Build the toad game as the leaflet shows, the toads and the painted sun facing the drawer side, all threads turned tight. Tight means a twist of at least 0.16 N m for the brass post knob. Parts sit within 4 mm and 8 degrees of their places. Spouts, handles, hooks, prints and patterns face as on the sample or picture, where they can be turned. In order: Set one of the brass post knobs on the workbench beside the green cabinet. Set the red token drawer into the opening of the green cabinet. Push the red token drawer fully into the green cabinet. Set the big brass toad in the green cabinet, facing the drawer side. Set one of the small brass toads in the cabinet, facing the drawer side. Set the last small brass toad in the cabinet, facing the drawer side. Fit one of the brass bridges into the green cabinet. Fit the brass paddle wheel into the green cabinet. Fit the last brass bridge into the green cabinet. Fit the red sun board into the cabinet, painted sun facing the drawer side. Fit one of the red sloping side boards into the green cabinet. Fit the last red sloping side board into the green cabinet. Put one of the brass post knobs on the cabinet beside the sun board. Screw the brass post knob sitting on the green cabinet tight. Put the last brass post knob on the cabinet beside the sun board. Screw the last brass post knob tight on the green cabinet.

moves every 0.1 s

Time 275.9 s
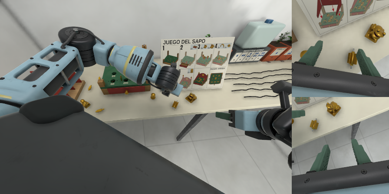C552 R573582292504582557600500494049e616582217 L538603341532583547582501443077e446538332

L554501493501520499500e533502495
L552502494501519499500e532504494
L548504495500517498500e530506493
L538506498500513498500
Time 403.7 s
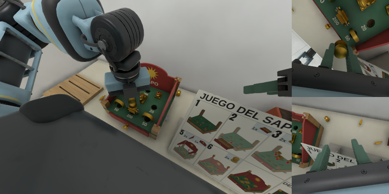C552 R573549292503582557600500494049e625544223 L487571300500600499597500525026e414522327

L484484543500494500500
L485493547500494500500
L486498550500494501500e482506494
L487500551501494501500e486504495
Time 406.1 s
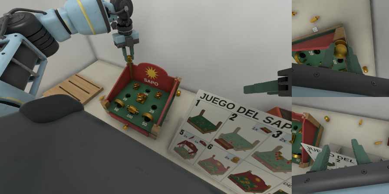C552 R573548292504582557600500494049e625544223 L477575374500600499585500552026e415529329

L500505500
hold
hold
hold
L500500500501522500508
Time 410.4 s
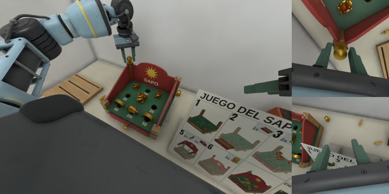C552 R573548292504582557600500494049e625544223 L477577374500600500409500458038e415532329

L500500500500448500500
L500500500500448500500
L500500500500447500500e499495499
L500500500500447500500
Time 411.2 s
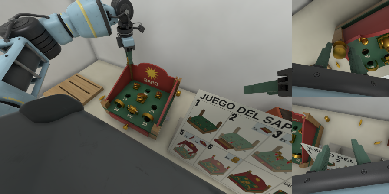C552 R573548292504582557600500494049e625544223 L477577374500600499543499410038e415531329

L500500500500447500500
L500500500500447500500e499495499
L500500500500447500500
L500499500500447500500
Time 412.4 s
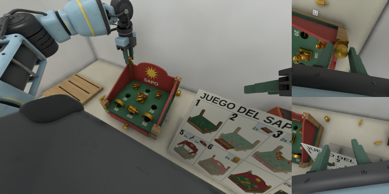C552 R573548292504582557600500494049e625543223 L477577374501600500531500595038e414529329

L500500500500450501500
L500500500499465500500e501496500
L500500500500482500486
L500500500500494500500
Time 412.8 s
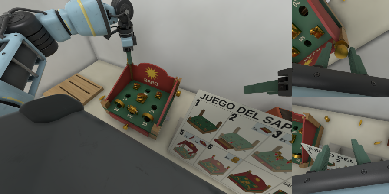C552 R573548292504582557600500494049e625544223 L477577374500600500478500598034e415528329

L500501500500505500500
L500501498500526500500
L500501499499545500500
L500501499500554500500
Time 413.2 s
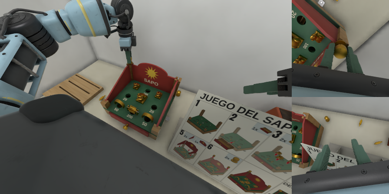C552 R573549292504582557600500494049e625544223 L477577374500600500512500599026e415529329

L500501499500555500500
L500501499500555500500
L500501499500555500500e500498500
L500501499500554500500
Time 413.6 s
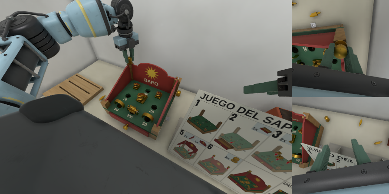C552 R573549292504582557600500494049e625544223 L477577374500600500581500559026e415530329

L500501499500554500500
L500501499500555500500
L501501499500555500500
L501501499500554500500
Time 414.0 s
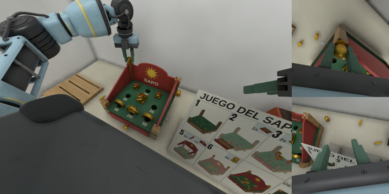C552 R573549292504582557600500494049e625544223 L477577374500600499598500482026e415531329

L501501499500554500500
L501501499501554500500e499501500
L501501499500554499500
L501501499500554500500
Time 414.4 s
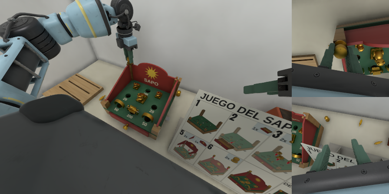C552 R573548292504582557600500494049e625544223 L477577374501600500555499417026e415531329

L501501499500555500500
L502501499500555500500e499499499
L502501499500554500500
L502501499500554500500
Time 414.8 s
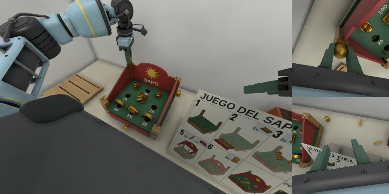C552 R573548292504582557600500494049e625544223 L477577374500600500477500403026e415531329

L502501498500554499500
L501501498500555499500
L501501498500554500500
L501501498500554500500e500500500
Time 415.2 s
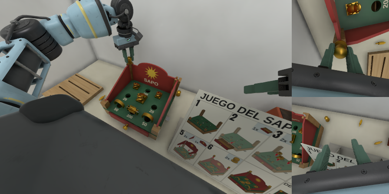C552 R573548292504582557600500494049e625544223 L477577374500600500414500449026e415533329

L501501498500554499500
L501501498500555499500
L501501498500555499500
L501501498500555499500
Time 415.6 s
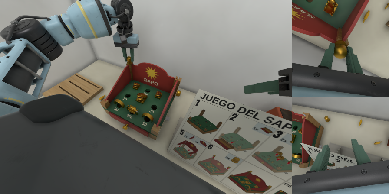C552 R573548292504582557600500494049e625544223 L477577374500600500404500527026e415533329

L501501498500551499500e498499499
L501501498500532499500
hold
hold
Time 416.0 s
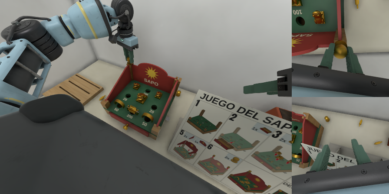C552 R573549292504582557600500494049e625544223 L477577374500600500428500570026e415533329

L500501498499500500500
hold
hold
L500500500500500500500
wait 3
L500500499500495500512
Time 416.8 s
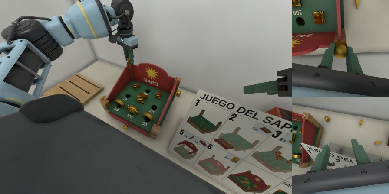C552 R573549292504582557600500494049e625544223 L477577374500600500429500570026e415533330

L500501498499487500500
L500501498499471500500
L500500500500456500500
L500500500500449500500
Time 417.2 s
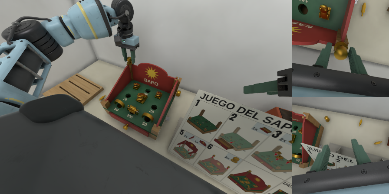C552 R573549292504582557600500494049e625544223 L477577374500600500407500536038e415533330

L500500500500447500500
L500500500500447500500e500498500
L500500500500447500500
L500500500500447500500
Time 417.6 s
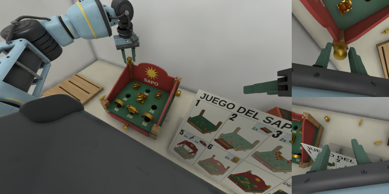C552 R573549292504582557600500494049e625544223 L477577374500600500409500459038e415533330

L500500500500447500500e499497499
L500500500499447500500
L500500500500447500500
L500501500500447500500
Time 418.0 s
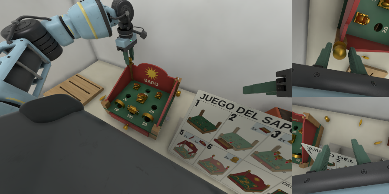C551 R573549293504582557600500494049e625544223 L477578374500600500466500406038e415533330

L500500500500447500500
L500500500500447500500e500497500
L500500500500447500500
L500499500500447500500
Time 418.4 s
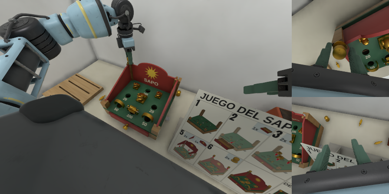C552 R573548292504582557600500494049e625544223 L477577374500600500543500410038e415531329

L500499500500447500500
L500501500499447500500e501497500
L500501500499447500500
L500500500500447500500
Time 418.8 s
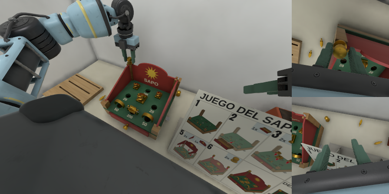C552 R573549293504582557600500494049e625544223 L477578374500600499595499468038e415531329

L500500500500447500500
L500499501500447500500
L500500500500447500500e500497500
L500500500500447500500
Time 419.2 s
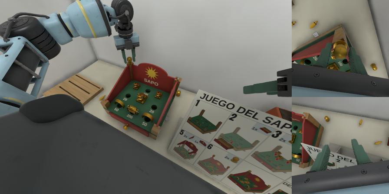C552 R573549292504582557600500494049e625544223 L477578374501600500589500545038e415531329

L500499500500447500500
L500500500499447500500
L500501500499447500500e501496500
L500500500500447500500
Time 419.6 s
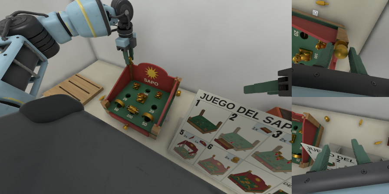C552 R573549292504582557600500494049e625544223 L477578374501600500530500595038e415530329

L500499500500450500500
L500501500499465500500
L500500500499481500486
L500500500500494500500
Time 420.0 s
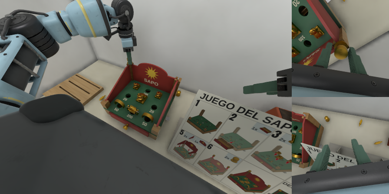C552 R573549292504582557600500494049e625544223 L477578374501600499477501597030e415529329

L500500500501506500500
L500500499500526500500
L500500499500544500500
L500500499501553500500
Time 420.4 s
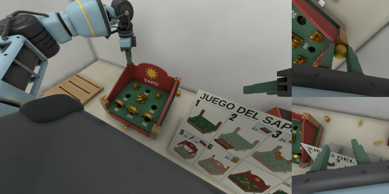C552 R573549292504582557600500494049e625544223 L477578374501600500511500599026e415530329

L500500499500555500500e500499500
L500500499501555500500
L501500499501555500500
L501500499500555500500
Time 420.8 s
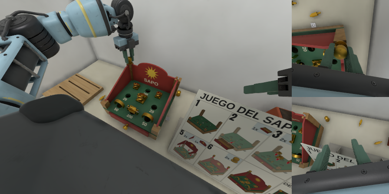C552 R573548292504582557600500494049e625544223 L477578374500600500580500560027e415530329

L501500499500555499500
L501500499500554499500e498500499
L501500499501554500500
L501500499501555499500
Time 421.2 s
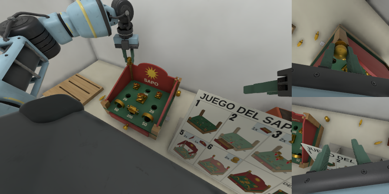C552 R573549292504582557600500494049e625544223 L477578374500600500599500483027e415531329

L501500499500552499500
L501500499500539500500
L501500499500526500500
L501500499500520500500
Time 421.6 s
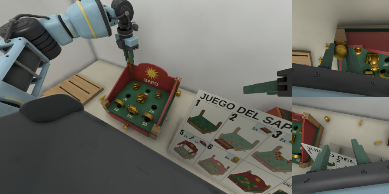C552 R573549292504582557600500494049e625544223 L477578374500600500572500431026e415532329

L501500499500518500500
L501500499500518500500
L501500499500521500500
L501500499500533500500e500499500
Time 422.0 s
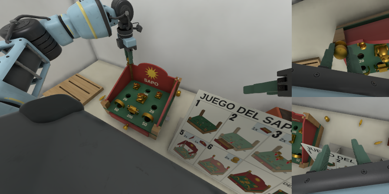C552 R573549292504582557600500494049e625544223 L477578374500600500549500413026e415532329

L501500499500546500500
L501500499500553500500
L501500499500552500500
L501500499500540500500
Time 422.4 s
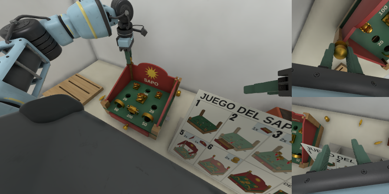C552 R573548292504582557600500494049e625544223 L477578374500600500479500402026e415533329

L501500499500526500500e499498499
L501500499500519500500
L501500498500518500500
L501500498500518500500
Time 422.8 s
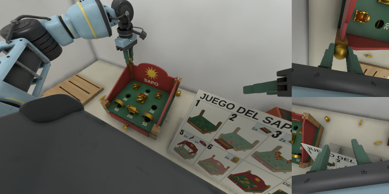C552 R573549292504582557600500494049e625544223 L477578374500600500448500415026e415532329

L501500498500521500500
L501500498500533499500
L501500498500544499500
L501500498500538500500
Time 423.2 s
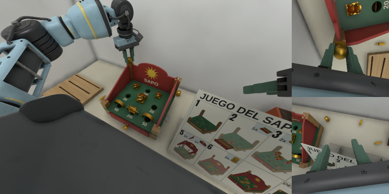C552 R573549292504582557600500494049e625544223 L477578374500600500420500440027e415533329

L501500498500526500500
L501500498500520499500
L501500498500519499500
L501500498500518500500e499496499
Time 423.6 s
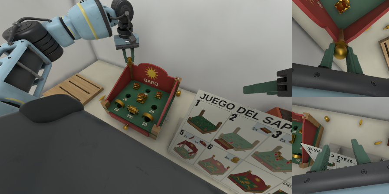C552 R573549292504582557600500494049e625544223 L477578374500600500402500480026e415534329

L501500498500520500500
L501500498500533499500
L501500498500547499500
L501500498500553500500
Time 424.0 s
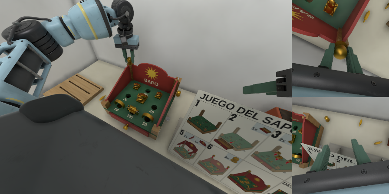C552 R573549293504582557600500494049e625544223 L477578374500600500404500528026e415533329

L501500498500551500500
L501500498500532499500
L501500498500512500500
hold
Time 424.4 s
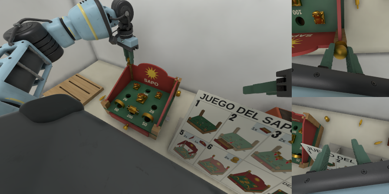C552 R573549293504582557600500494049e625544223 L477578374500600500428500570027e415534330

hold
L500500499500500500500
hold
hold
hold
L500500500500500500500
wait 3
